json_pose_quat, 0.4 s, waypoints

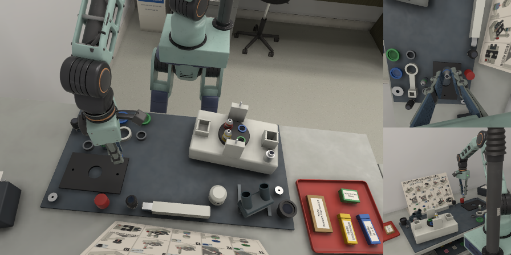R 560 -142 162, 1 0 -100, 94 33 1, 23. Base. Camera 862 56 767, -56 -1 -83, -9 99 5
{"arm": {"position": [0.560, -0.142, 0.162], "rotation": [0.006, 0.577, 0.817, 0.002], "gripper": 0.023}, "base": [0.000, 0.000, 0.000]}

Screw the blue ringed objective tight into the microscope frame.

{"arm": {"position": [0.485, -0.004, 0.197], "rotation": [-0.001, 0.412, 0.911, 0.002], "gripper": 0.018}}
